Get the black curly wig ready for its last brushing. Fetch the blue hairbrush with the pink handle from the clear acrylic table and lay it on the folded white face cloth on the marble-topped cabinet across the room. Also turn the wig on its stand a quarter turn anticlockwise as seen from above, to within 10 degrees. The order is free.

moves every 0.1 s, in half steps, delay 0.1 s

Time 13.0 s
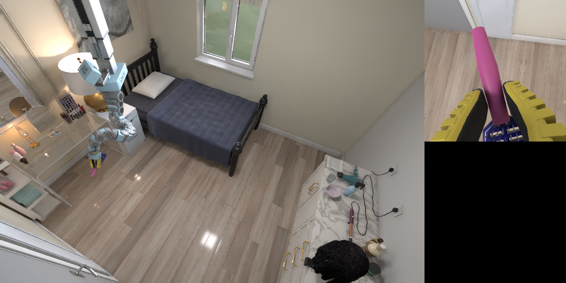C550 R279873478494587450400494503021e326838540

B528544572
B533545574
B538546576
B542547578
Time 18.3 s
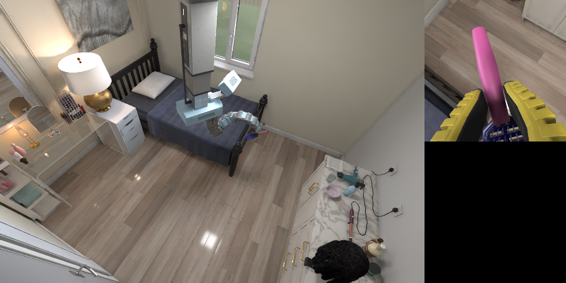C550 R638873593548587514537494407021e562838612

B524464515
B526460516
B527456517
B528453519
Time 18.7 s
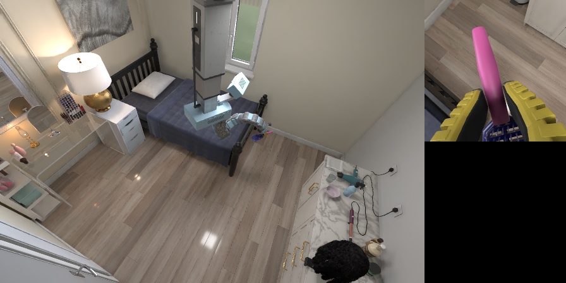C550 R655873591547587516542494409021e580838605

B530451520
B531448520
B530444521
B531441522
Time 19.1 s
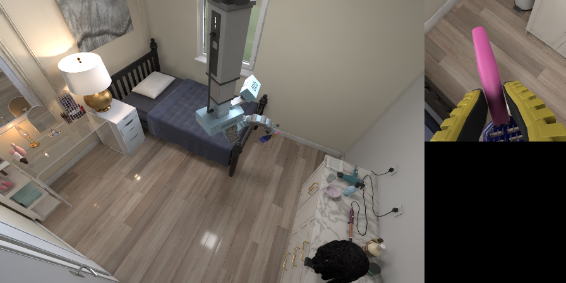C550 R672873589546587519546494412021e595838599

B531440523
B530438523
B530436523
B530434524
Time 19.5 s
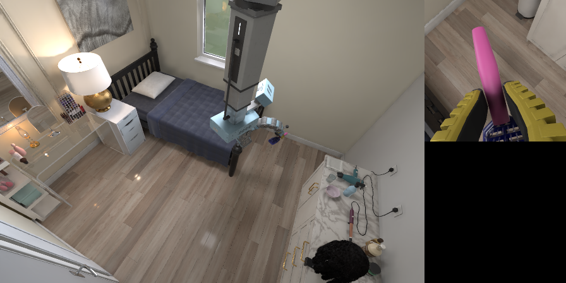C550 R696873584545587522553494416021e621838587

B528433524
B526433524
B526433524
B524433524
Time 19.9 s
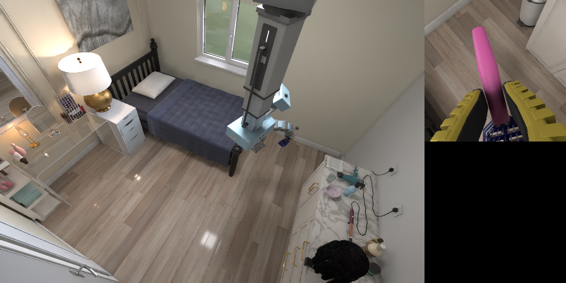C550 R716873580543587525559494419021e638838579

B522434524
B521435523
B519436522
B517438521
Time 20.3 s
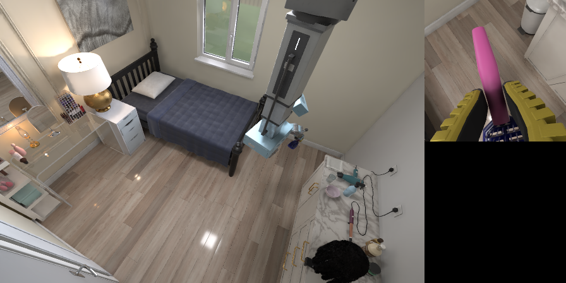C550 R740873575541587529565494425021e665838567

B515440521
B514442520
B513445519
B511449518
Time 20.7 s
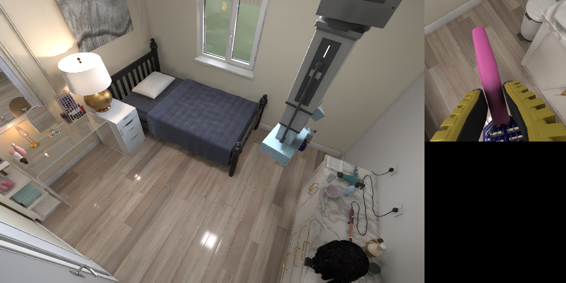C550 R756873571539587531570494428021e679838559

B509452517
B507456515
B506460514
B506464512
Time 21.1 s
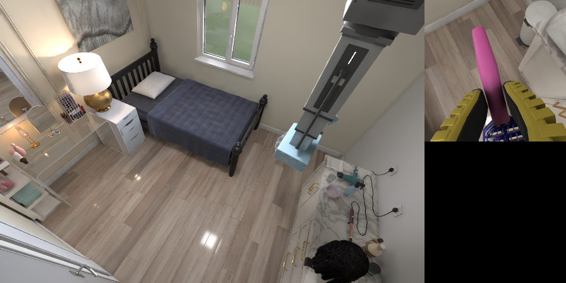C550 R771873566537587533574494433021e696838550

B505468511
B503472510
B503477508
B503482506
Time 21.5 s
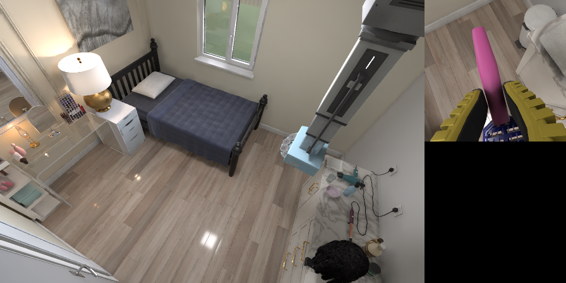C550 R779873564536587534576494435021e703838546

B501487504
B500492503
hold
hold
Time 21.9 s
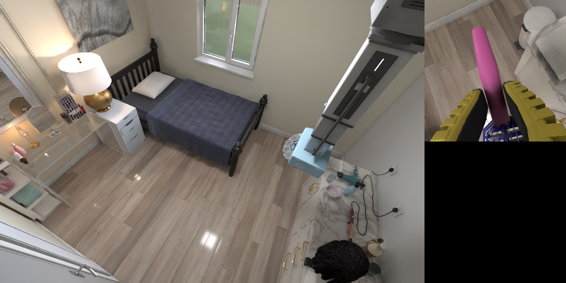C550 R783873563536587535577494436021e707838543

hold
hold
R522502499500506500500
R546504496500512500500
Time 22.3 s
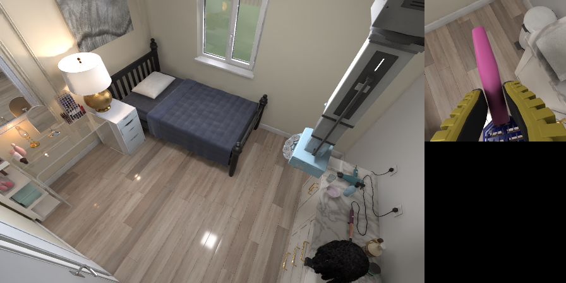C550 R783873563536587535577494436021e707838544

R570508494500518500500
R585514490500522500500
R593520485502524500500e581536480
R595524481502526500500
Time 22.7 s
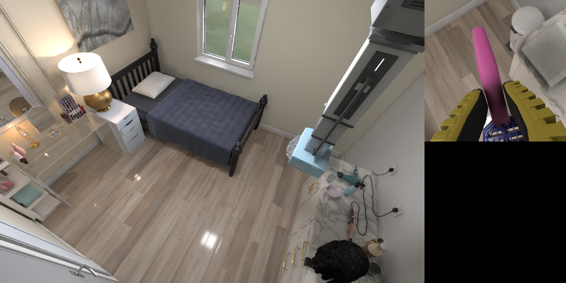C550 R797875562539587529568494427021e718840542

R593530477500524500500
R591532475502522500500
R586538470502522500500
R584542470502522498500
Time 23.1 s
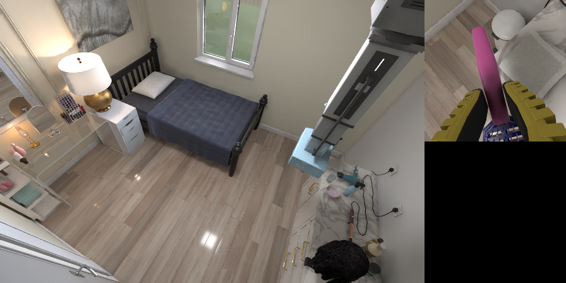C550 R818882557544588521553494415021e737846536

R582546470502522498500
R580550464502520500500
R578548462502520500500
R574550464502518500500
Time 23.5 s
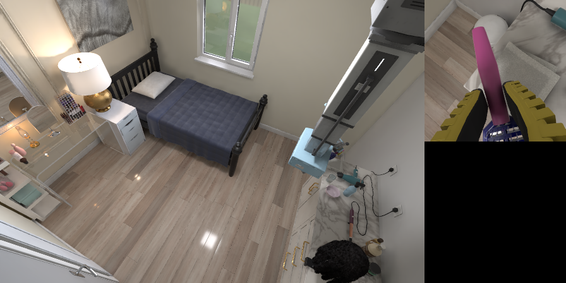C550 R837892550547587513537494407021e753851527

R562558469502514500500
R547564478502510500500
R531564490
R518562499
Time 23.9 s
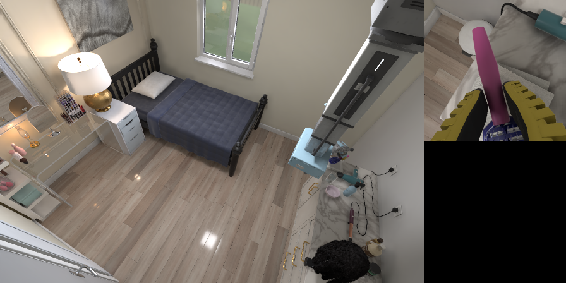C550 R851905543547588508526494404021e767855517

R508556500500500500500
R506538500
R502520502
R502506500
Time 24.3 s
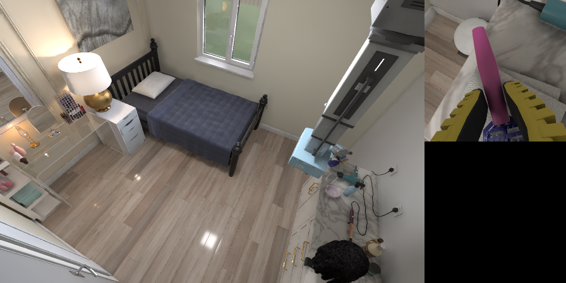C550 R854916543548588508526494404021e771858514

R502500500
hold
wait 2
R500500500
R500504500
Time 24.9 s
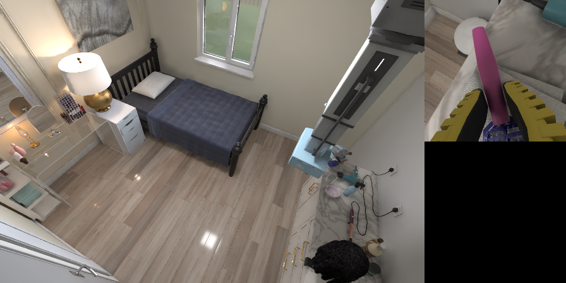C550 R854917543548587508526495404021e771859513

R500508500
R500508500
R500508500
R500508500
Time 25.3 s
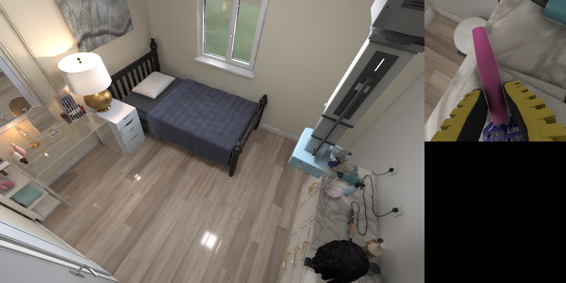C550 R854919543548587508526495404021e771859513

R500508500
R500510500
R498510500
R498510500
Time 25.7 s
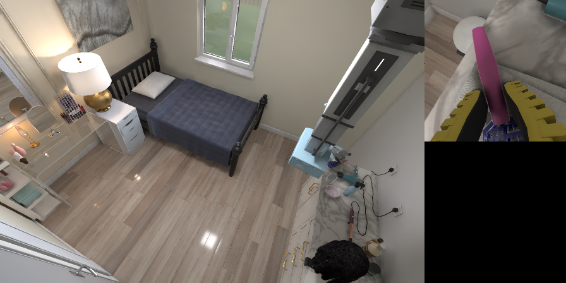C550 R854921543548587508526495404021e772860513

R500510502
R500510500
R500510500
R500510500
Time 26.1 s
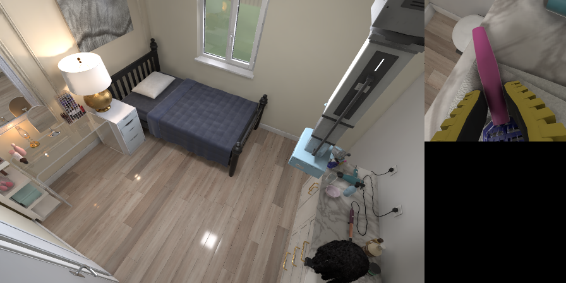C550 R854923543548588508526495404021e772861512

R502508502
R500510500
R500512500
R498514500
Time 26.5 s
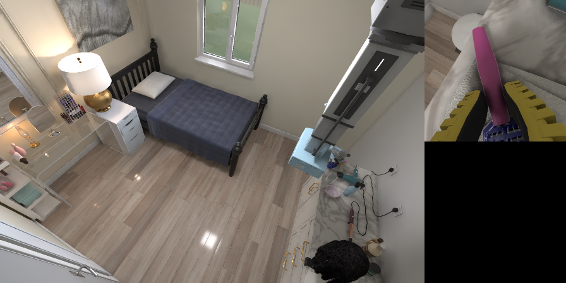C550 R854925543547588508526494404021e773861512

R498500500500500500500
hold
hold
hold
